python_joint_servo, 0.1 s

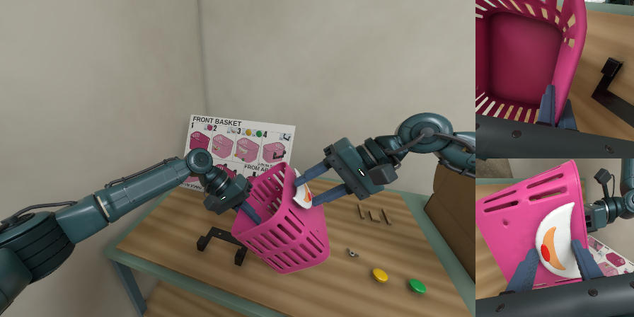R joints 91 77 -79 118 -63 60 61, 429 -207 241, 27 66 -70, 28 64 71, 50. L joints 75 11 -75 71 110 -72 -151, 472 -103 124, -28 -65 -71, 27 66 -70, 2. Torso joints 379. Base. Camera 119 -12 504, 87 -12 -48, -13 -99 0
right.servo_j([1.590, 1.338, -1.375, 2.059, -1.101, 1.046, 1.073])
right.gripper.move(0.050)
left.servo_j([1.307, 0.196, -1.314, 1.232, 1.925, -1.251, -2.629])
left.gripper.move(0.002)
torso.move(0.379)
base.move(0.000, 0.000, 0.000)

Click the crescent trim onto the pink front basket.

right.servo_j([1.589, 1.340, -1.375, 2.066, -1.108, 1.038, 1.074])
right.gripper.move(0.040)
left.servo_j([1.305, 0.198, -1.312, 1.233, 1.928, -1.250, -2.631])
left.gripper.move(0.000)
